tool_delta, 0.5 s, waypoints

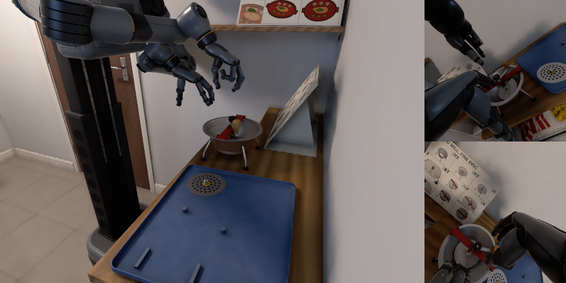R 45 207 809, -2 100 1, 96 2 -28, 40, tips 17 19 123, 26 75 125, 6 74 125, -13 41 66. L -68 280 864, 13 99 -4, -95 14 28, 96, tips 17 13 122, 29 -104 124, 6 -107 124, -18 -107 121. Base. Camera 467, 0 45 89, 100 1 0

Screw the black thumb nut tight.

done
